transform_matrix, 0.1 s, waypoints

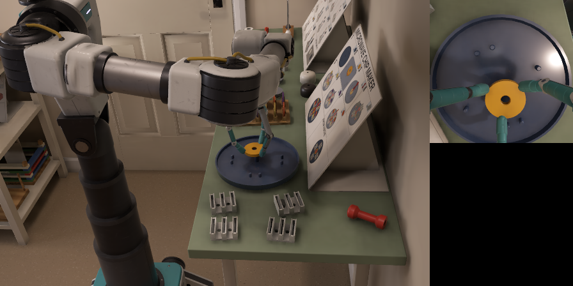R 420 50 913, 1 0 -100, -60 80 0, 48, tips 0 -26 199, 28 17 199, -28 17 199. Base. Camera 477 -1017 1680, -13 81 -57, 99 9 -9
matrix: -0.803 -0.596 0.006 0.420 -0.596 0.803 0.003 0.050 -0.007 -0.001 -1.000 0.913; gripper: 0.048; thumb: 0.000 -0.026 0.199; index: 0.028 0.017 0.199; middle: -0.028 0.017 0.199
base: 0.000 0.000 0.000

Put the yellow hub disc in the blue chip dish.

matrix: -0.804 -0.595 0.005 0.420 -0.595 0.804 0.004 0.050 -0.006 0.000 -1.000 0.913; gripper: 0.033; thumb: 0.000 -0.016 0.197; index: 0.013 0.009 0.196; middle: -0.012 0.008 0.195
